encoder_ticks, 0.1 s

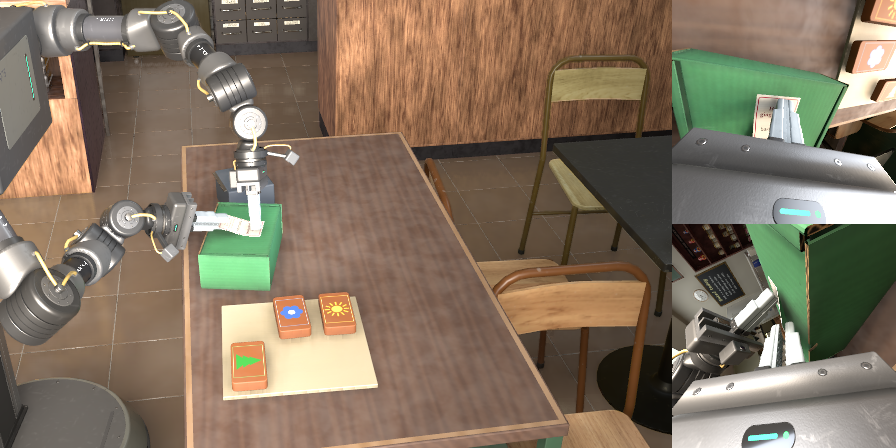R joints 43 40 -89 125 41 -48 -46, 537 -104 958, 86 43 -27, -31 2 -95, 7. L joints 97 -9 -114 59 -50 22 -17, 608 -106 954, 5 -35 -94, -8 -94 34, 0. Torso joints 757. Base. Camera 742 -1604 1824, 2 86 -50, 100 -2 0
2538,2504,1032,3475,2517,1496,1526,7,3154,1944,749,2717,1480,2297,1855,0,757,0,0,2048

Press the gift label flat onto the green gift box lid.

2533,2504,1034,3485,2525,1492,1514,15,3151,1942,747,2712,1481,2297,1853,0,757,0,0,2048
